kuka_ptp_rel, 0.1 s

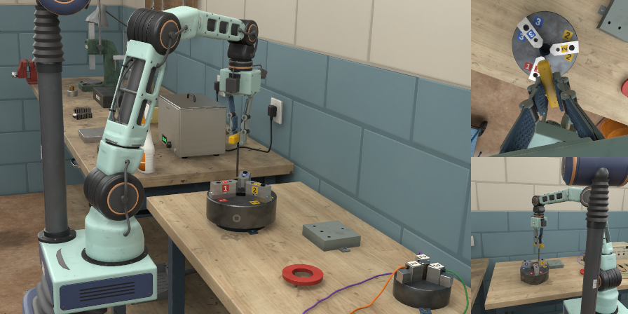R joints -10 12 25 88 -5 81 -3, 422 230 262, 0 0 -100, 61 -79 0, 16. Torso joints 293. Base. Camera -259 -1382 690, 37 89 -27, 93 -38 3

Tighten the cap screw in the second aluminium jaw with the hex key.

PTP_REL {A1 1.30, A2 0.72, A3 1.16, A4 -0.73, A5 -0.58, A6 0.27, A7 -12.23}
GRIP(0.0)
